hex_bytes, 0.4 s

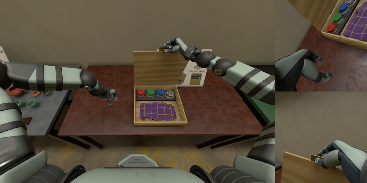R 142 293 507, -81 49 32, 0 -55 84, 0, tips 14 31 104, 13 47 105, 5 37 57, -8 34 51. L -155 541 332, -4 98 -22, -20 -22 -95, 30, tips 13 -10 104, 13 -69 105, 5 -36 62, -8 -34 55. Base. Head 0 53. Camera 1492, 0 80 60, 100 0 0

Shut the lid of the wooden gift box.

9503C071974E87C642FF18008008008008008008008017EC80080D7E27FE7FB802800800800A13800800800800800800800800800800800800800800800800800
